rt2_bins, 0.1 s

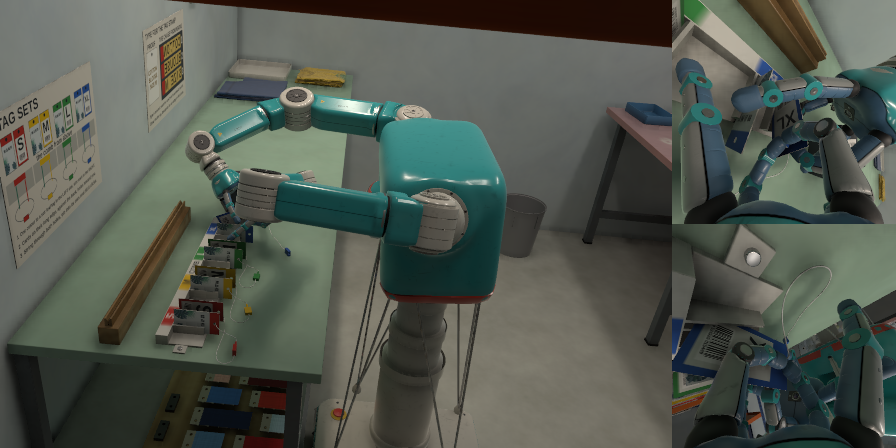R 456 -99 61, -67 34 -66, -70 0 71, 0, tips 0 -5 112, 76 0 122, 0 6 112, -75 0 122. L 464 -86 63, 69 -39 -61, 66 0 75, 0, tips 0 6 112, 94 0 111, 0 -7 113, -96 0 109. Base. Camera 227 1302 788, 0 -89 -46, -100 -5 8

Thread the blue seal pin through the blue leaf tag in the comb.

0 128 128 128 128 128 128 255 128 128 128 128 128 128 128 128 128 128 128 128 128 128 128 128 128 128 255 128 127 127 126 128 130 128 129 127 130 128 130 128 128 128
